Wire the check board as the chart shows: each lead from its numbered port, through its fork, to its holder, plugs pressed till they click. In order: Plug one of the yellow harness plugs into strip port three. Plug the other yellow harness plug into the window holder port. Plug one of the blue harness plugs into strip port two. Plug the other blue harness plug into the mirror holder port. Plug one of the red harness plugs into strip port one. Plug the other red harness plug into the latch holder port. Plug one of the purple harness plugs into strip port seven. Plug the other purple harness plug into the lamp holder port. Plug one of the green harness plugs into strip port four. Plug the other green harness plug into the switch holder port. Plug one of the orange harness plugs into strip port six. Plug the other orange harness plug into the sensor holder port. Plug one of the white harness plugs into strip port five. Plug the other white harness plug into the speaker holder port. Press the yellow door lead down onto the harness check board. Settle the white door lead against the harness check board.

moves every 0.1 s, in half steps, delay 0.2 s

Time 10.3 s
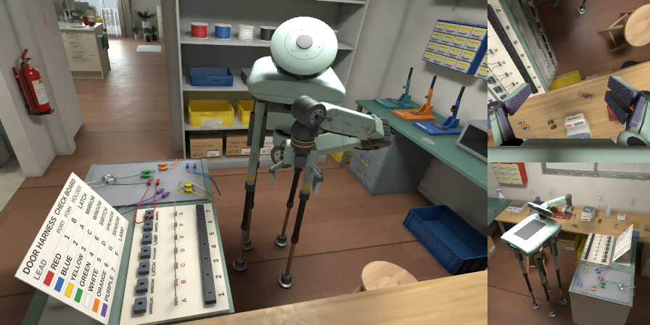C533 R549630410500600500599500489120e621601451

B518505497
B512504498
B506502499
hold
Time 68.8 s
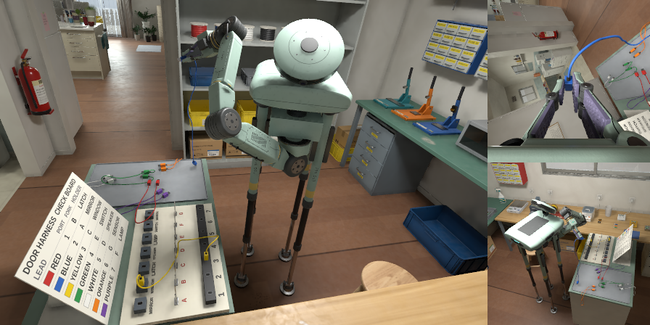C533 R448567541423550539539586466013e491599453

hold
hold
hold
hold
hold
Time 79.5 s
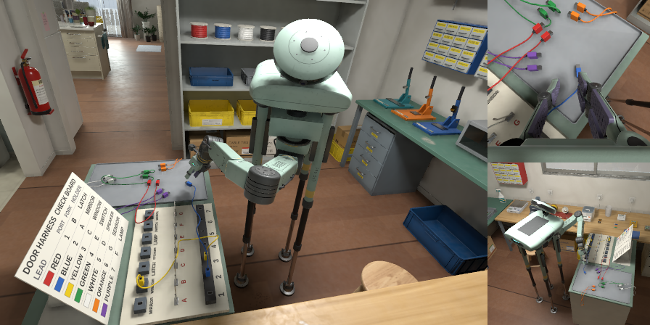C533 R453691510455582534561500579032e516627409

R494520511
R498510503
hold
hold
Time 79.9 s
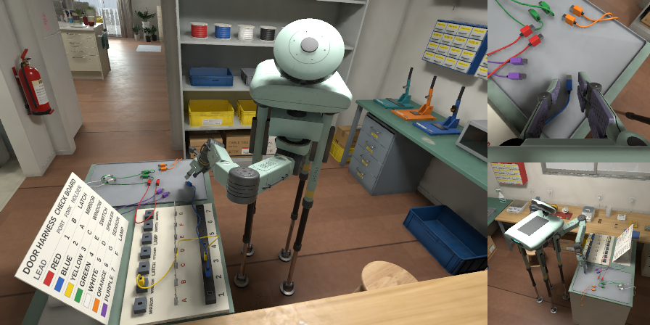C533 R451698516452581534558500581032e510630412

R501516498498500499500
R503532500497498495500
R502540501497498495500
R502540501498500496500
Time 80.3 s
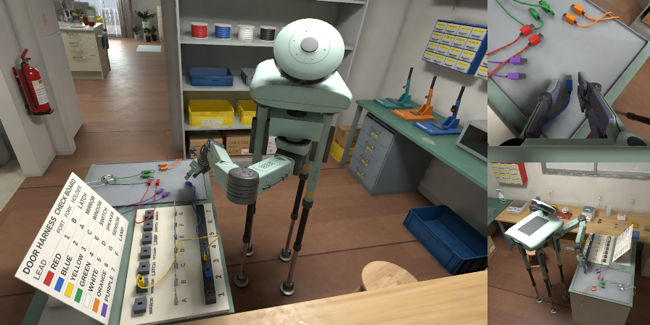C533 R451700516453582533558500581032e508632413

R503536500
R501530498498500499500e492512504
R500516500
R500506500
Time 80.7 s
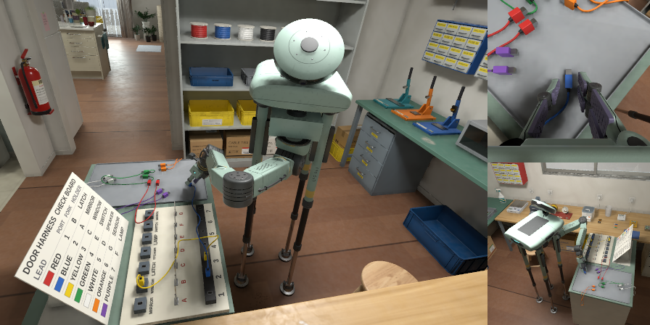C533 R452708517455584532558500582032e506636414

hold
R500502500500500500468
hold
hold
hold
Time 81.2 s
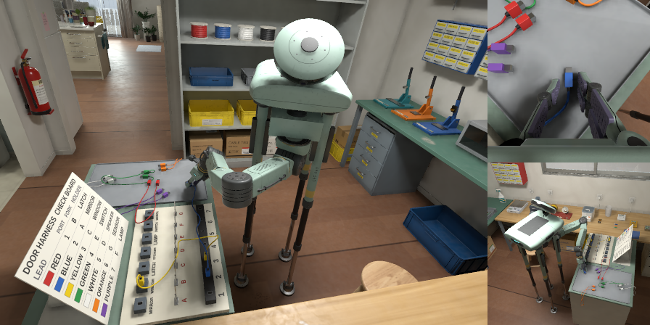C533 R452709517455584532558500582030e506636414

hold
hold
hold
hold
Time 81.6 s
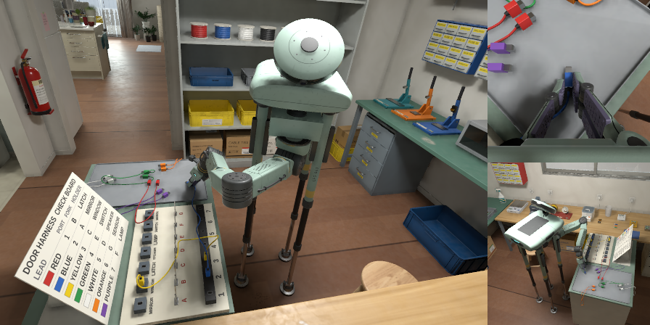C533 R452709517455584531558500582014e506636414

hold
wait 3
R498482499
R498460499500500497500
R498434496497500485500
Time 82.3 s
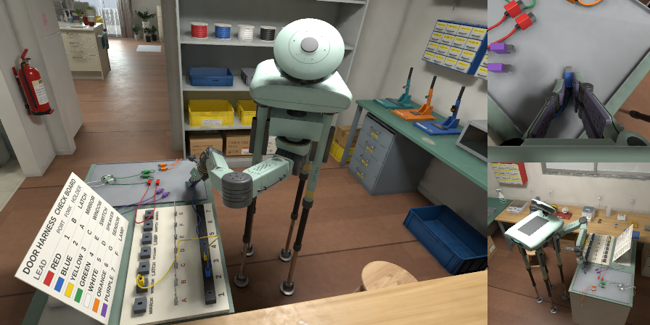C533 R452709517455584531558500582013e506635414

R496416492495500471500e505434517
R494408488492504453500e485472519
R498404483493508441500e467500525
R506394479501510444500
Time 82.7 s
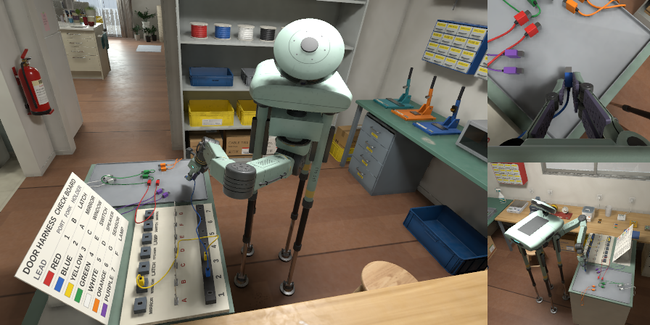C533 R451695515467590529557495582013e506626416

R512384472511510460500
R519376464522508482500
R522378459533504500500
R526380457538498513500
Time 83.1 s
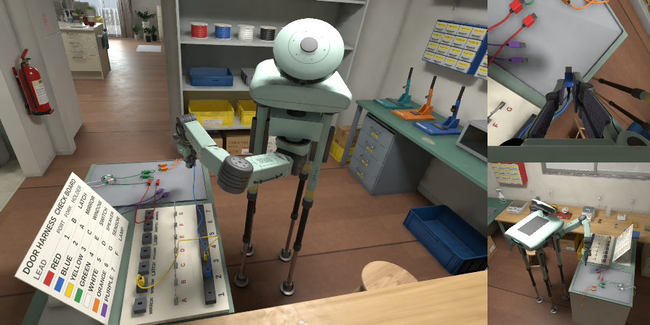C533 R452671510501595533557473577013e507625416

R528378456540494517500e587524444
R528378456542492518500e583528453
R526378457542492518500
R529380454540490517500
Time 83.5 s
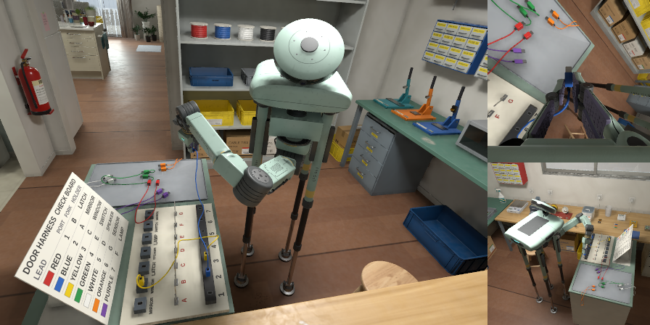C533 R458646501491582556559459569013e524629405

R535382449539488515500
R547396440533484516500
R562412432525482517500
R578436424515478517500
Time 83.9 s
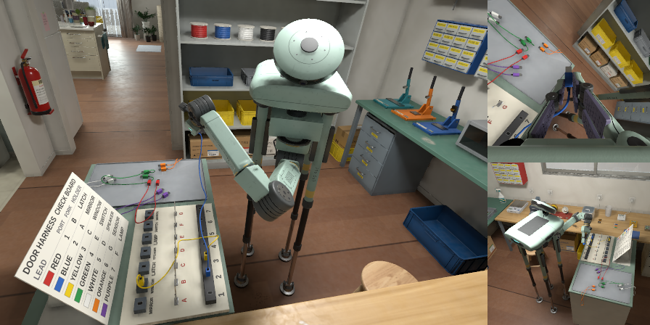C533 R465621491477562575560448561013e539637398

R590456418505478517500
R595474415498478516500
R597486416492478514500
R599492417488476511500e610538513
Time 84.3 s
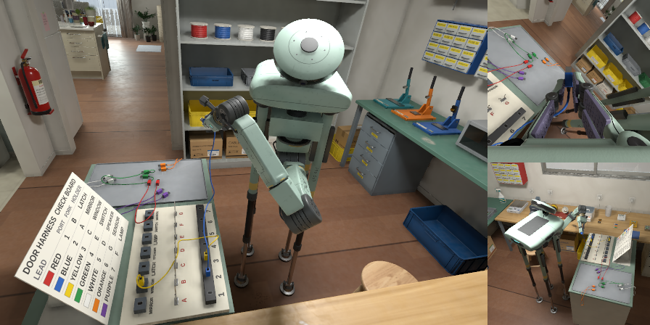C533 R481609474457551575556450566013e564644395

R599494417488476511500
R600498416487478510500
R601502414488478508500
R603506418488480506500
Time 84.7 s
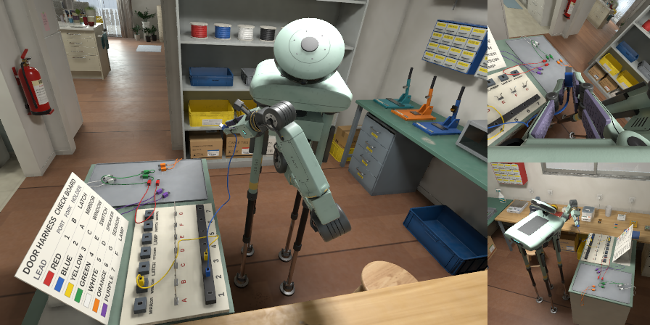C533 R502607457440551562548461578013e586653399

R603514418486480504500
R603522418487480500500
R603528421487480497500
R605532422488482496500e585520560
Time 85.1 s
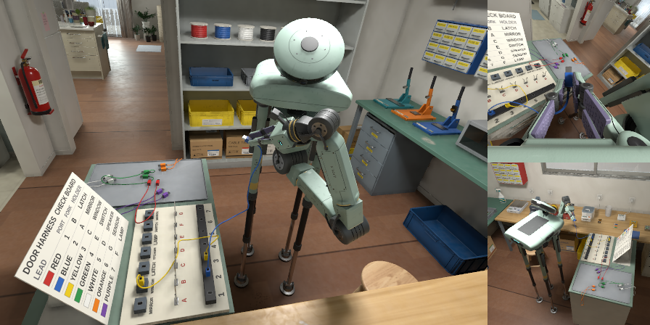C533 R523608439429552548538470588013e602661407

R604538424489482494500e613504587
R604544427492482491500e619490604
R601548430492484488500e607480610
R601554430492484488500e593470612
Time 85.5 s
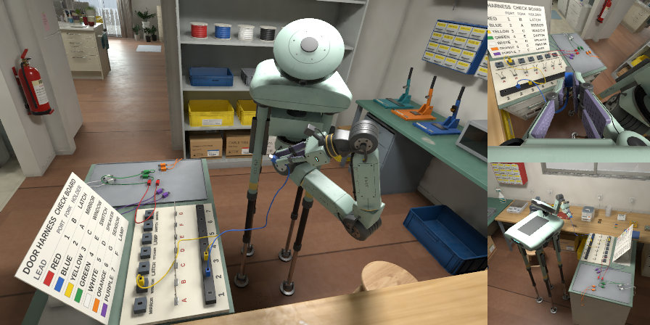C533 R545615423425557535525476594013e623664423

R601558434493484487500e578464610
R599562436494484485500e563454604
R599564436495484483500e551446599
R598566437496484482500e539438587
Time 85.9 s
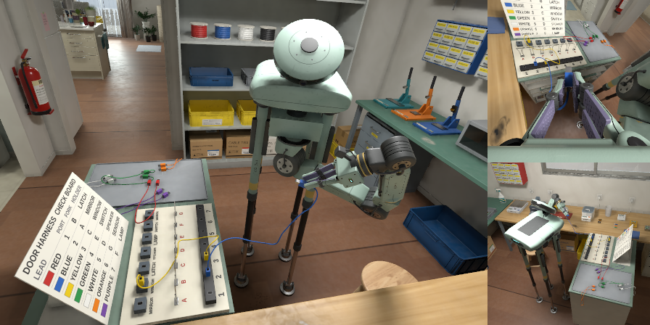C533 R566627409427564524513479597013e640657446

R601566437496486482500e528428578
R601568437496486482500e516416564
R599566436496486482500e506414551
R599566436498484483500e497432526
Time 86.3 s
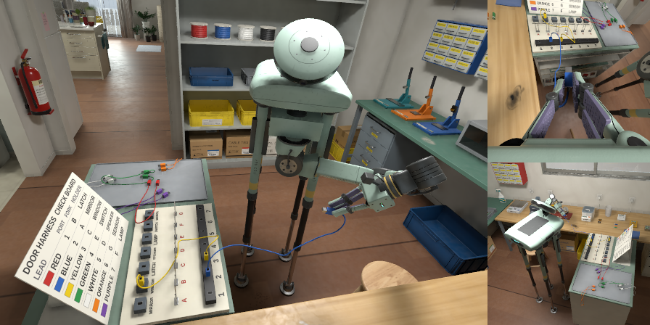C533 R587640396433572516502480598013e646643461

R599566436498484483500e493448505
R594564442498486483500e493474487
R582554448498488483500e493492477
R564544458500490487500e493500477
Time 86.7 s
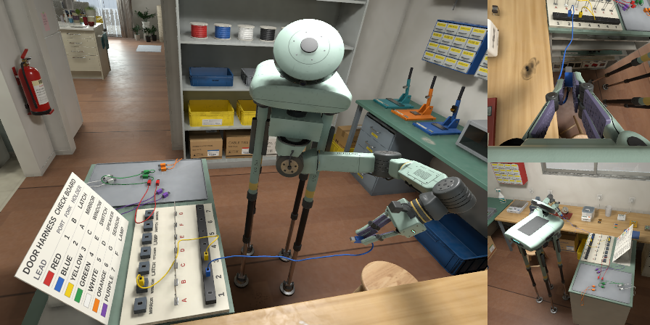C533 R607654383439579509490481598013e645632463

R540528473500492490500
R521514486
hold
hold
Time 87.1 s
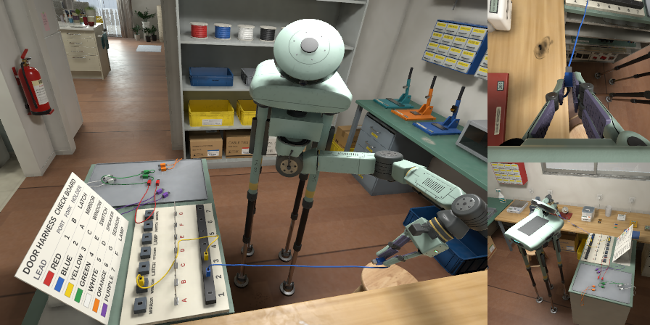C533 R619661376445583505482482597013e644633459

hold
hold
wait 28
R485502503498506496500
R464504507499512492500
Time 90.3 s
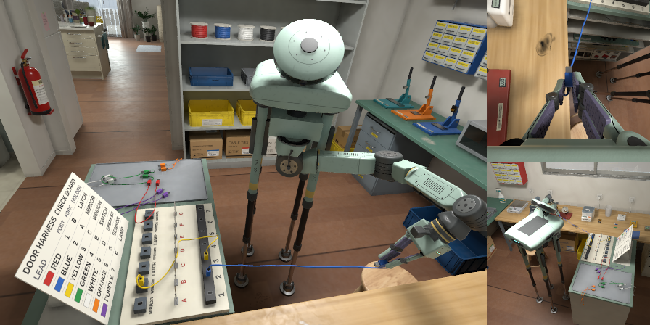C533 R619662375445584505482482597013e644633459

R436508513500520484500
R414510519499528479500
R396514522497534475500
R388514526495536473500
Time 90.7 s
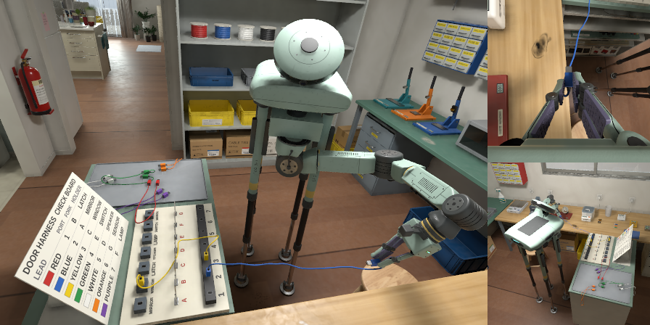C533 R610663377454588510491484598013e643630459

R383514525493536474500e480464471
R383514525491536475500e473460460
R380514525490538474500
R380514525487538474500
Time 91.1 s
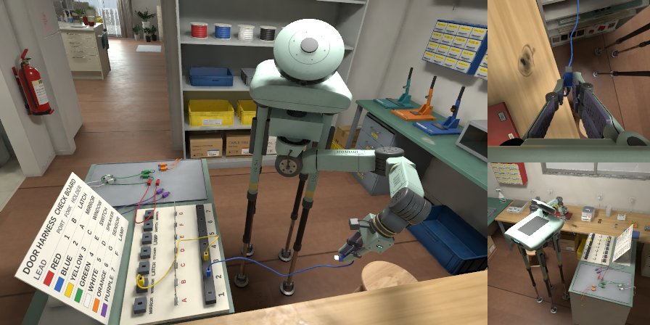C533 R586666383476596515514488598013e639623452

R383514525486536476500
R382514524485536478500e446480427
R379514524483536476500e436492413
R380514522482536478500
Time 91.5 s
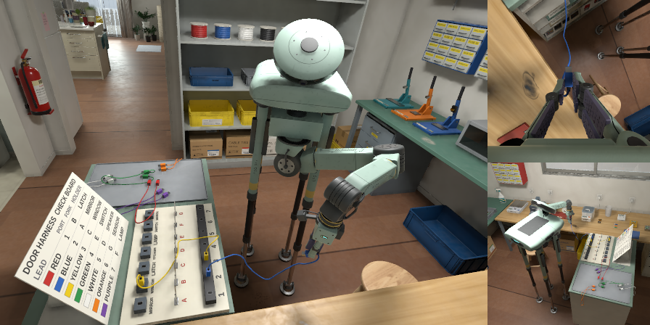C533 R561670388498600509539492592013e629616439

R383514522482536481500e414494412
R380514522481540485500e404502411
R377516520482544488500e398496422
R380516517482550491500
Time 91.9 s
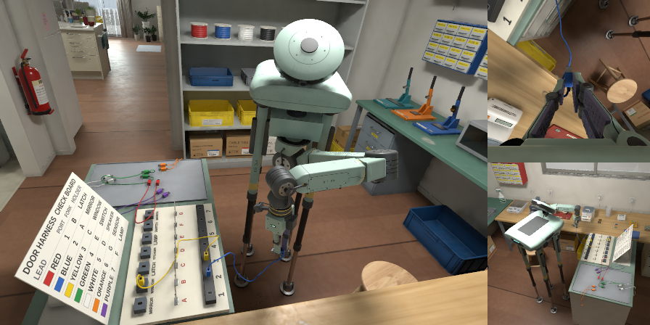C533 R535673393515599494561495579013e610614420

R385516513485556496500
R389514511490562500500
R398514506498566503500
R413514503502564504500
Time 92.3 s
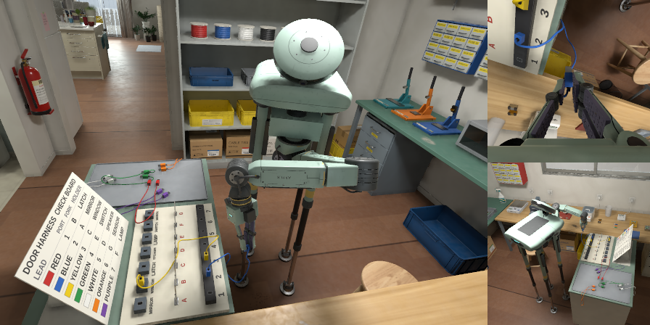C533 R510676397515596476586499550013e588613408

R424514499508564503500
R436512498510564503500
R438510494514564501500
R441510494513564500500
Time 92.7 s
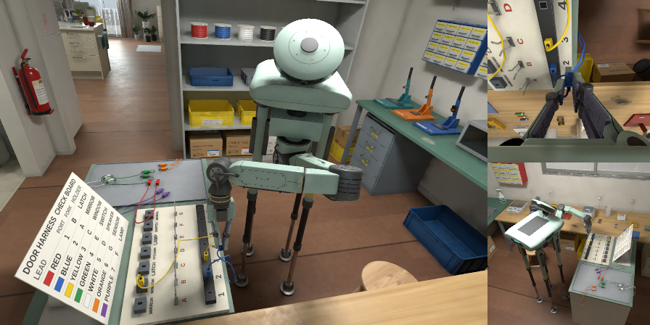C533 R492679398503597475600499507013e580619403

R444512494512564497500
R447512486512564497500
R461514459510564497500
R475514432504562498500
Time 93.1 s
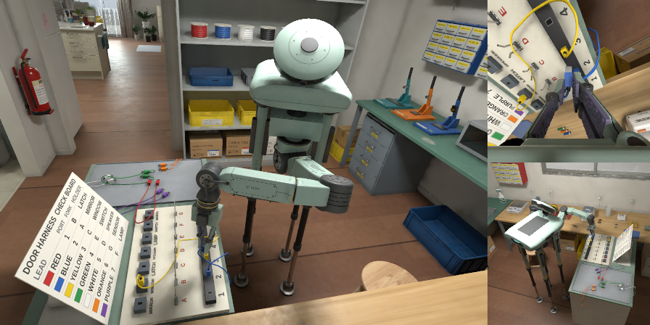C533 R480681397494599486592499460013e572626399

R488514412500556500500
R496514408500550500500
R501512424499538502500
R501508450497524500500
